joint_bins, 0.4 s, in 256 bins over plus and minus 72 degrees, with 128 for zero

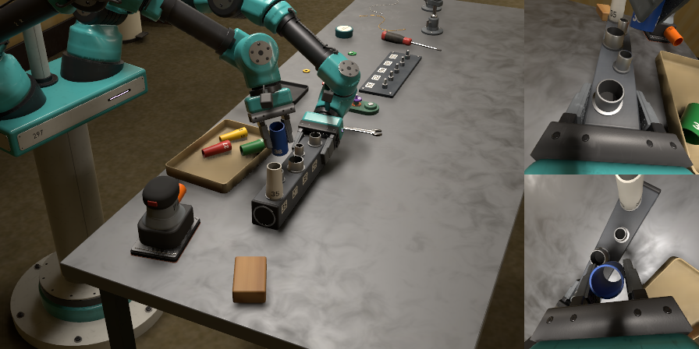R joints -22 62 71 -53 46 95, 830 -11 125, 41 -16 -90, -61 -78 -14, 36. L joints 4 72 44 57 65 70, 837 104 39, 21 -92 -34, -97 -23 0, 60. Camera 1610 -1049 872, -52 66 -54, 79 61 -2

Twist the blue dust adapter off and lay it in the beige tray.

134 114 146 178 110 142 0 128 128 128 127 127 129 136
